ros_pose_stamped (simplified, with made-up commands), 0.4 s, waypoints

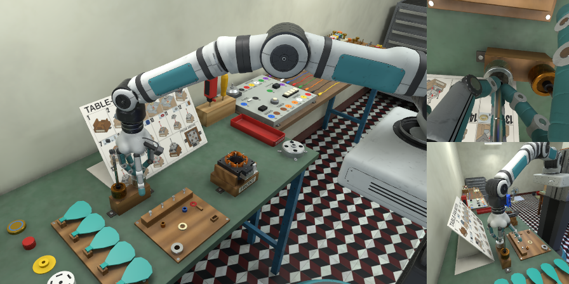R 680 379 111, 0 -1 -100, 75 66 -1, 2, tips 0 -8 147, 97 -32 141, 5 8 147, -5 8 147, -100 -33 140. Base. Camera 4 819 761, 54 -62 -57, -74 -68 4
pose: {position: {x: 0.6795, y: 0.3794, z: 0.1105}, orientation: {x: -0.410, y: -0.912, z: 0.003, w: 0.000}}
gripper: {position: 0.0018}
thumb: {thumb_x: 0.0000, thumb_y: -0.0081, thumb_z: 0.1467}
index: {index_x: 0.0975, index_y: -0.0317, index_z: 0.1413}
middle: {middle_x: 0.0051, middle_y: 0.0078, middle_z: 0.1469}
ring: {ring_x: -0.0052, ring_y: 0.0076, ring_z: 0.1473}
little: {little_x: -0.1003, little_y: -0.0327, little_z: 0.1397}
base: {forward: 0.0000, left: 0.0000, turn_left: 0.000}

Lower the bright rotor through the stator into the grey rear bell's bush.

pose: {position: {x: 0.6750, y: 0.3703, z: 0.1736}, orientation: {x: -0.410, y: -0.912, z: 0.001, w: -0.001}}
gripper: {position: 0.0157}
thumb: {thumb_x: 0.0000, thumb_y: 0.0173, thumb_z: 0.1286}
index: {index_x: 0.0946, index_y: -0.0309, index_z: 0.1431}
middle: {middle_x: -0.0079, middle_y: -0.0132, middle_z: 0.1299}
ring: {ring_x: 0.0088, ring_y: -0.0133, ring_z: 0.1292}
little: {little_x: -0.0968, little_y: -0.0320, little_z: 0.1413}
